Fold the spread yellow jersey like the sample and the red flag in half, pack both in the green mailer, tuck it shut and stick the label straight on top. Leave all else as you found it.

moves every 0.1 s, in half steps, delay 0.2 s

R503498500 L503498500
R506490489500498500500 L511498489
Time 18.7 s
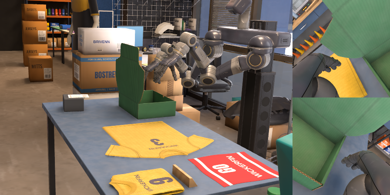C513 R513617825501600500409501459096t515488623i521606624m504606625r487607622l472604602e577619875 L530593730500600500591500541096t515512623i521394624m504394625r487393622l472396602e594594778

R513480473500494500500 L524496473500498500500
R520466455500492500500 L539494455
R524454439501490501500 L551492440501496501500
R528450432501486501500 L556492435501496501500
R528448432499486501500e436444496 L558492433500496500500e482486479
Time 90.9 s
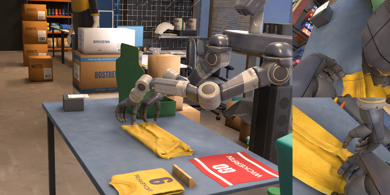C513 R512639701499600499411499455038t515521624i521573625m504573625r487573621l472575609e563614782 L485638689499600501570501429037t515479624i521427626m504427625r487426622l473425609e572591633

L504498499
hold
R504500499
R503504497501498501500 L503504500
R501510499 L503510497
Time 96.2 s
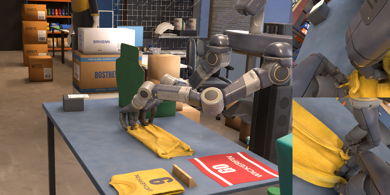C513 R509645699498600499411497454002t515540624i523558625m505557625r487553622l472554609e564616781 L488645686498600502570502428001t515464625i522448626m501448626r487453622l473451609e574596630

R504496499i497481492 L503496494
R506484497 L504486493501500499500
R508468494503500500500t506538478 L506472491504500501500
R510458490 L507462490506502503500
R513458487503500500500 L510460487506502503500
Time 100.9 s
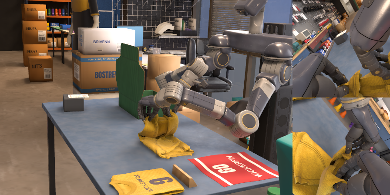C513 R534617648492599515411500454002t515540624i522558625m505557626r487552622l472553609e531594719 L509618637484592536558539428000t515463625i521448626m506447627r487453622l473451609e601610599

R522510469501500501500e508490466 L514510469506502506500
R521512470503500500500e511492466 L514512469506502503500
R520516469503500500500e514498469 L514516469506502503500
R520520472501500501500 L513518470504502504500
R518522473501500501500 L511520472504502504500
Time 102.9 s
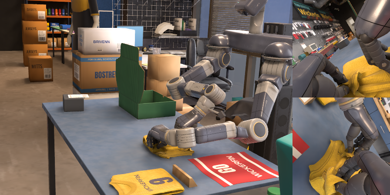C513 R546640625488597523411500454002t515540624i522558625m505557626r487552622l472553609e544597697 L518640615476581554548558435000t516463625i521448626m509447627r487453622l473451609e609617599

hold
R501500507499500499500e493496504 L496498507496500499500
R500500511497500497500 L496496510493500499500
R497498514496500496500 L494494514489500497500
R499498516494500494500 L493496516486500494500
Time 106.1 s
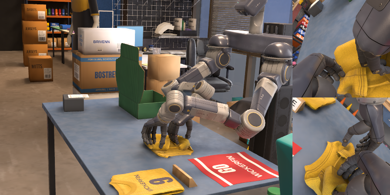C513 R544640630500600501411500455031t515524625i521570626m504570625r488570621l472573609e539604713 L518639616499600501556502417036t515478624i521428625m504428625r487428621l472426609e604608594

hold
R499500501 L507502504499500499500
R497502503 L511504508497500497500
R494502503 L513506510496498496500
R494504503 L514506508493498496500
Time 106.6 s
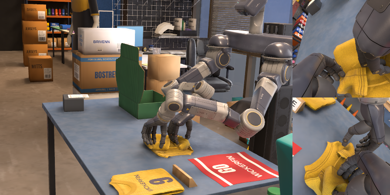C513 R544640630500600500411500455031t515524625i521570626m504570625r488570621l472573609e539605714 L519639617500600499556499417036t515478624i521428625m504428625r487428621l472426609e604608594

R497504500 L513504504493498496500
R500502497 L510502501494498494500
R504500490 L510500493496500496500
R507500484 L510498484494500497500
R510500482 L514498477e507490487
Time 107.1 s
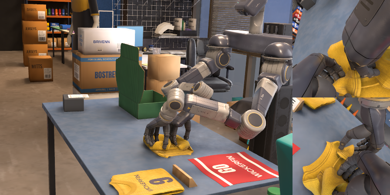C513 R543641629500600500411500455031t515524625i521570626m504570625r488570621l472573609e539605714 L522641617505600494558492419036t515478624i521428625m504428625r487428621l472426609e605608593

R511500480 L515498473497498497500i500500501
R511500477500498500500 L515498473496498496500
R511500477 L513498476
R511500480e504490479 L511498477497500500500i500501500
R510500482e503490480 L513498479497500500500
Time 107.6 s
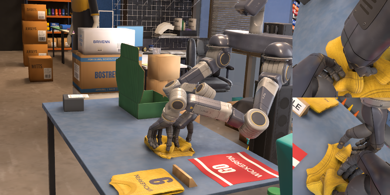C513 R545641623500600500411500454031t515524625i521570626m504570625r488570621l472573609e542603708 L525641610508599490558487420036t515478624i521427626m504428625r487428621l472426609e608606590

R510500484 L511500480499500499500
R510500484 L511498480
R510500482 L510498482
R508500483t500499499 L510498482i500501499
R508500486 L510500484
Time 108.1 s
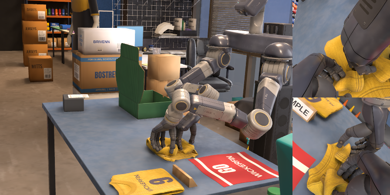C513 R547641618500600500411500454031t515524625i521570626m504570625r488570621l472573609e543602703 L528641604508599489558486420036t515478624i521428626m504428625r487428621l472426609e610606589

R508498489 L510498487500498500500
R508490491499500501500 L508492489503494503500
R508482494497500503500 L508482491504490504500
R510472496497500506500 L508474494506488506500
R510464499497500506500t500500501 L508468497506486506500
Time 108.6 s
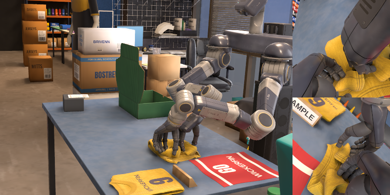C513 R549641614500600500411500454032t515523624i521570626m504570625r488570621l472573609e545600699 L530640599507599490560488421035t515478624i521428625m504428625r487427621l472426609e612607588

R508462500 L508466494506486506500
R509464503497500503500e494480492 L507468493504484504500i500499500
R509466508499498504500 L506470491503480503500
R507468516499498504500 L506470491503478503500
R507466521497498503500 L506470491503478503500
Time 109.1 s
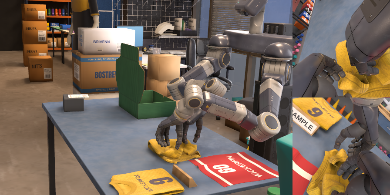C513 R552631613495600497411495454032t515523625i521570626m504570625r488570621l472573609e544596696 L532631597503600496572495431036t515478624i521428625m504428625r487428621l472426609e617608587

R509466528497498503500 L507470490503476503500e514496491
R507466532499498504500 L507468490503476503500
R507468535 L507468490500478503500
R506472531499498501500 L506474494500482503500
R504480524499498501500 L504482496501486501500
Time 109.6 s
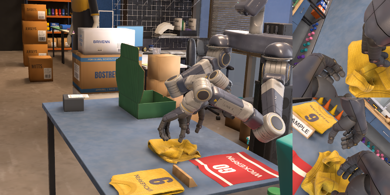C513 R554623618492600496413491452032t515523625i521570626m504570625r488570621l472573609e542595699 L533624594501600500585499447036t515478624i521428625m504428625r487428621l472426609e620608585

R501490516 L501490499
R501496507 L500496500500498500500
hold
hold
hold
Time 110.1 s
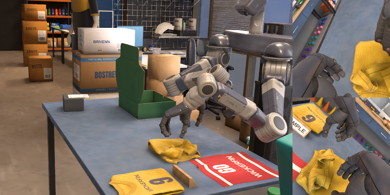C513 R554619623491599495413490452032t515523625i521570626m504570625r488570621l472573609e540595701 L534620592500600500590500456036t515478624i521428625m504428625r487428621l472426609e621608585

hold
L501498504
R500498503
L501498504
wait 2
L500498503
hold
R500500506 L499498504 B500501500
R499500507 B499502500
R497498506 L497498506 B499503500
R497498506 L499498507 B499503500
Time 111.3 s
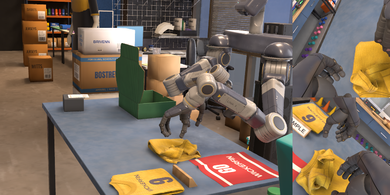C513 R554619624491599495413490452032t515523625i521570626m504570625r488570621l472573609e540595701 L534620593500600500590500456036t515478624i521428625m504428625r487428621l472426609e621608584

R496498510 L497498509 B499504500
R494500511 L494498511 B499505500
R494500511 L494498511 B499505500
R493498510 L493500510 B498506500
R492498511 L490498513 B498507500
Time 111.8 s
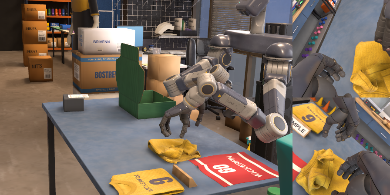C513 R554618624491599495413490452032t515523625i521570626m504570625r488570621l472573609e541595701 L534620593500600500590500456036t515478624i521428625m504428625r487428621l472426609e622608583

R492498514e490496513 L492498514 B498507500
R492500514 L492498514 B498507500
R490500516 L490498516 B497508500
R489498517 L489498517 B497509500
R489498517 L489500517 B497510500
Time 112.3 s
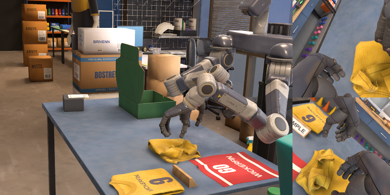C513 R554619623491599495413490452032t515523625i521570626m504570625r488570621l472573609e541595702 L534620593500600500590500456036t515478624i521428625m504428625r487428621l472426609e622607580

R489498517 L489500517 B497511500
R487500518 L487498518 B497511500
R486500520 L486498520 B497511500
R485498521 L485498521 B497512500
R483498523 L486498523 B497513500
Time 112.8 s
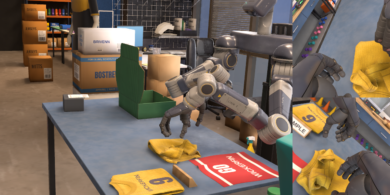C513 R554619623491599495413490451032t515523625i521570626m504570625r488570621l472573609e543596702 L534620592500600500590500456036t515478624i521428625m504428625r487428621l472426609e622607577

R485498521 L485498521 B497513500
R485500521 L485498521 B496513500
R483500523e492500528 L483498523 B496513500
R485498524e492496528 L483498526 B496514500
R482498524 L482498524 B496515500
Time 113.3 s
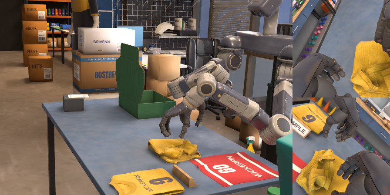C513 R554619623491599495413490452032t515523625i521570626m504570625r488570621l472573609e546598703 L534620592500600500590500456036t515478624i521428625m504428625r487428621l472426609e623606573

R482500524 L482500524 B496515500
R482500524 L483500523 B496515500
R482498524 L482498524 B496515500
R480498526 L480498526e482490504 B495515500
R480498526 L482498527e482488504 B495516500
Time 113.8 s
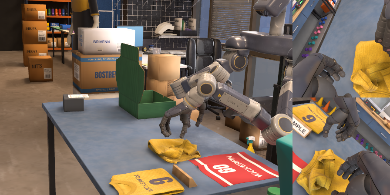C513 R554619623491600495413490451032t515523625i521570626m504570625r488570621l472573609e550598705 L534620592500600500590500456036t515478624i521428625m504428625r487428621l472426609e623604569

R482498527 L482498527 B495516500
R480498526 L480498526 B496516500
R480500526 L480500526 B496516500
R480500526 L479498527 B496517500
R480500526e499498533 L480498526 B495517500
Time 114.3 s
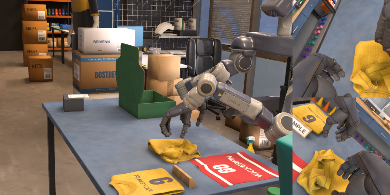C513 R554618623491599495413490452032t515523625i521570626m504570625r488570621l472573609e557600707 L534620592500600500590500456036t515478624i521428625m504428625r487428621l472426609e624602563

R480498526 L482498524 B495516500
R480496526 L482498527 B495516500
R480498528 L480498528 B495516500
R479500527 L480498526 B496516499
R480500526 L480498526 B496516500
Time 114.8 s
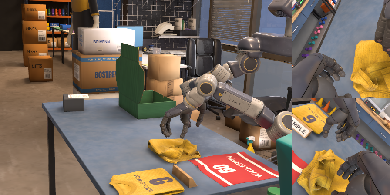C513 R555618623491600495413490451032t515523625i521570626m504570625r488570621l472573609e564601709 L534620592500600500590500456036t515478624i521428625m504428625r487428621l472426609e625599560

R480500526 L480500526 B495517500
R482498524 L482500524 B495516500
R483496523e503496528 L483496526 B496516500
R482498524 L482498524 B496516500
R480500526 L480500523 B495515500
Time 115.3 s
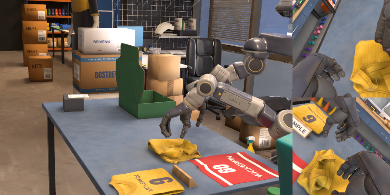C513 R555618622492600495413490452032t515523625i521570626m504570625r488570621l472573609e572601710 L534620592500600500590500456036t515478624i521428625m504428625r487428621l472426609e625597557

R482500524 L483498523 B495515500
R483498523 L485498524 B496515500
R485498521 L483498523 B496514500
R483500520 L483498520 B496514500
R483500523 L485498521e485484513 B496514500
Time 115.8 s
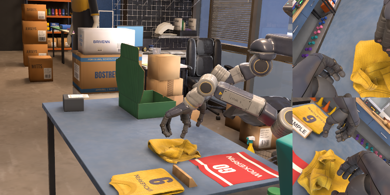C513 R555618622492600495413490451032t515523625i521570626m504570625r488570621l472573609e578602710 L535620592500600500590500456036t515478624i521428625m504428625r487428621l472426609e626595555

R485498521 L485498521 B497513500
R486498520 L486498520 B497513500
R485498518e504496518 L486500520 B496513500
R486498517e504494518 L487500516 B496512500
R489498517 L489496517 B497511500
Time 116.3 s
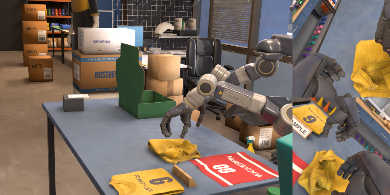C513 R555618622492600495413490451032t515523625i521570626m504570625r488570621l472573609e586602710 L534620591500600500590500456036t515478624i521428625m504428625r487428621l472426609e626592553

R489500517 L489496517 B497511500
R487500516 L489500517 B497510500
R490498516 L490500513 B497510500
R492498514 L492498514 B498509500
R492498511 L493498513 B498508500
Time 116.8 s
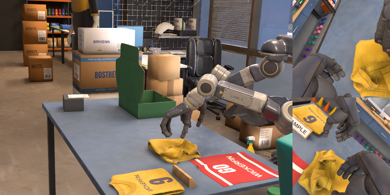C513 R555619622492600495413490452032t515523625i521570626m504570625r488570621l472573609e593602709 L535620591500600500590500456036t515478624i521428625m504428625r487428621l472426609e628589553

R492498511 L492498511 B498508500
R492498511 L492500511 B497508500
R493498510 L494498509 B498507500
R496498510 L497498509 B498506500
R496500507 L496498507 B499505500
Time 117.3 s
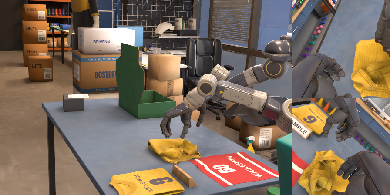C513 R555619622492600495413490451032t515523625i521570626m504570625r488570621l472573609e598602708 L535620591500600500590500456036t515478624i521428625m504428625r487428621l472426609e629587553

R496500504 L496498507 B499504500
R497498506 L497498506 B499504500
R497498506 L499498504 B499504499
R500498503 L500498503
R501498501 B499501500
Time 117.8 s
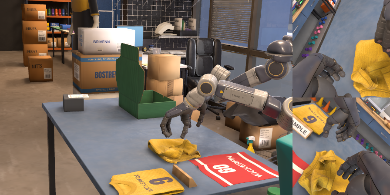C513 R555619622492600495413490452032t515523625i521570626m504570625r488570621l472573609e600602707 L535620591500600500590500456036t515478624i521428625m504428625r487427621l472426609e629586553

L501498501 B499501501
R501498501
hold
hold
L503500500
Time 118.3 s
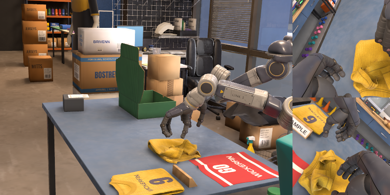C513 R555618622492600495413490452032t515523625i521570626m504570625r488570621l472573609e601602707 L535620591500600500590500456036t515478624i521428625m504428625r487428621l472426609e629585554

hold
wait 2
R504498499t500499500i500501500m500501500r500502500l500501500 L514498489500498500500t500498500m500501500
R506498500 L527498479501494501500t500493499i500502500m500502500
R510498499499498499500m500501500 L541500464503490500500t500498500i500500501m500501500
R513500499500496497500 L552500456503488500500t500502500i500501500
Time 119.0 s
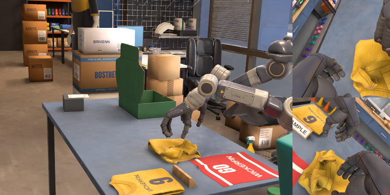C513 R555618622492600495413490452033t515523625i521571626m504571625r488571621l472573609e601602707 L536620590500600500590500457035t515477624i521428625m504428625r487427621l472426609e631588550

R514500497500496497500 L562500449503484500500
R517500494 L570500446501482499500
R520502491499496499500 L572502447501482499500e553536452
R521502490500496497500 L568502452503482500500e554534457
R523502489500496497500 L566504459504482499500e552534467
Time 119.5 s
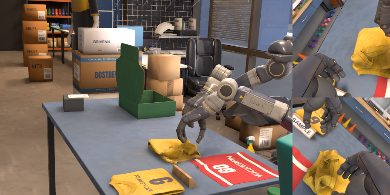C513 R558619621494600494414492450034t514522625i521571626m504571625r488572621l472573609e602603707 L550620578499600502595501469034t515478624i521429625m504429625r487427621l472426609e641597539

R524502487500496497500 L565504463504482499500
R524504487499496496500 L561504470503482500500
R524506487 L558504476501482499500
R523506486499496499500 L555506481503482497500
R524506484500496497500 L552506490504482499500
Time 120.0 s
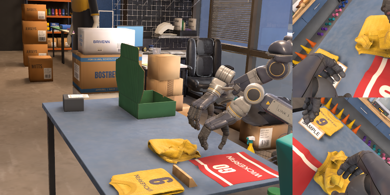C513 R565620618497600493416494446034t514522625i521571626m504571625r488572621l472573609e602605705 L569621566498600506599503488034t515478624i521429625m504429625r487427621l472426609e659609529

R528508480499494496500 L552508495503484500500
R532510476497494494500 L554510500503486500500
R535514470497494494500e497506486 L554514503504488499500
R538518467497494497500 L552516504504488499500
R535522467497494497500 L550520507503488500500e540528511
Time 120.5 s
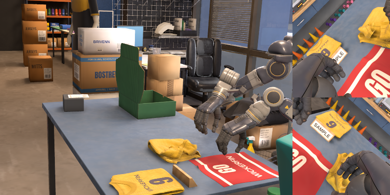C513 R571622613501600492418496443034t514522625i521571626m504571625r488572621l472573609e602607703 L582623564497600508600503503034t515478624i521429625m504429625r487427621l472426609e668616530

R534526469497494494500 L545522508503488500500e538526515
R530528473499494496500 L535524507503490500500
R523528480497496497500 L526526508501494499500
R518528487499498499500 L518526507501496499500
R514526491 L513526504
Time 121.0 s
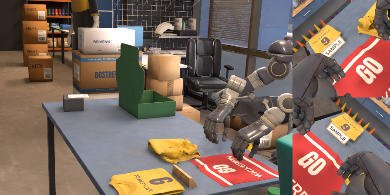C513 R581630603506599490422498438034t514522625i521571626m504571625r488572621l472573609e603611698 L595630566496599512599502515034t515478624i521429625m504429625r487427621l472426609e681626536

R511522494 L509522503
R506516497 L506516503
L503508503
L501502501
hold
